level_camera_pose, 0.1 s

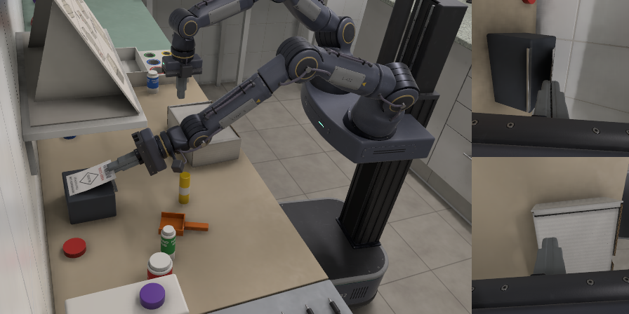R -95 689 1248, 0 100 0, 91 0 41, 0. L -226 718 896, -87 33 -37, -31 -94 -13, 0. Base. Camera 826, 6 59 81, 99 -11 0
R476672562500600500591500541000 L444679474413533463469406487000 B500500500

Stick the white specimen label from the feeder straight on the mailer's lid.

L443672474412529463473404488000
